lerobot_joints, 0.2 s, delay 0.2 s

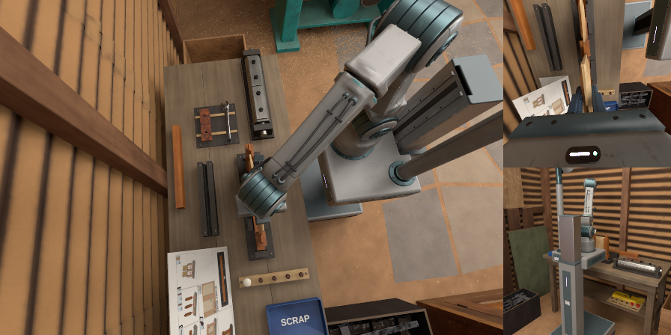R joints -11 12 24 108 -6 62 128, 427 228 387, 0 -1 -100, -100 1 0, 15. Torso joints 608. Base. Camera 457 318 1072, -4 -29 -96, -99 13 0
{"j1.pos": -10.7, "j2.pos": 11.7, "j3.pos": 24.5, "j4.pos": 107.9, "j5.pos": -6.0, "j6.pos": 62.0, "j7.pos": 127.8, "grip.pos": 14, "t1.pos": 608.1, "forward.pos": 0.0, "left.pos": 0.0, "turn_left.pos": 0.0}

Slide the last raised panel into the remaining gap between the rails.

{"j1.pos": -11.3, "j2.pos": 13.6, "j3.pos": 24.0, "j4.pos": 110.1, "j5.pos": -7.0, "j6.pos": 58.1, "j7.pos": 128.7, "grip.pos": 1, "t1.pos": 608.1, "forward.pos": 0.0, "left.pos": 0.0, "turn_left.pos": 0.0}
